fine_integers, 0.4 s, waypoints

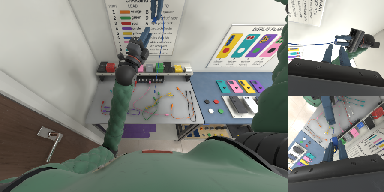R 650 -154 1394, 0 1 -100, 64 77 0, 15. L 597 -110 1350, 69 -56 46, -36 29 89, 21. Base. Head -9 54. Camera 134 -17 1549, 57 -9 -82, -16 -99 0
65001,-15364,139442,-10582,-29512,-109,1515,59727,-10972,135023,10178,4835,7926,2100,0,0,0,-1636,9476

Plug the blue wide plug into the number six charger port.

64799,-15112,139569,-10584,-29538,-90,1,62290,-13220,127552,12147,5243,11185,2100,-1,0,3,-1629,9474
